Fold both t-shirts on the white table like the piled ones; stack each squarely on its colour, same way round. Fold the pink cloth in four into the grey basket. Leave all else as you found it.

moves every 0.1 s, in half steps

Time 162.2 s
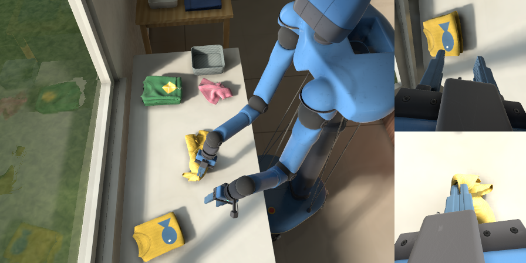C556 R484890450469590471408478532003e559846525 L497857402443582507582557498049e582856438

R503554442502494492500
R502552445503494494500
R502550448503494494500
R502544452503494494500
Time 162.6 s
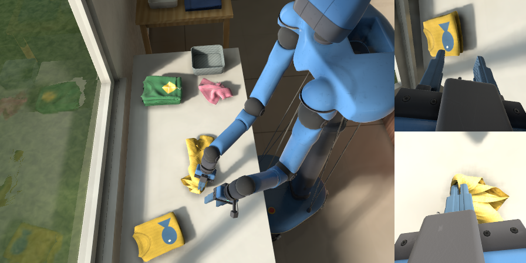C556 R484900439474593472406482528003e552838515 L497857402443582507582557498049e582856438

R502540457503494494500
R501536462501496495500
R503530470501496495500e470450457
R503516485e483470475
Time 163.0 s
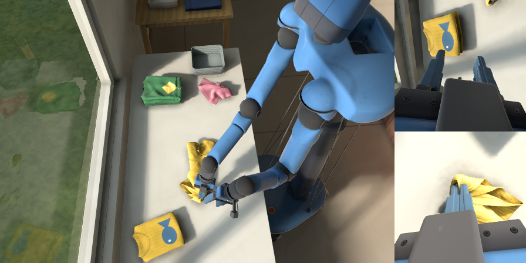C556 R484909430479594473404486524003e546826504 L497857402443582507582557498049e581856438

Re496492493
R501500502
L501498502
hold
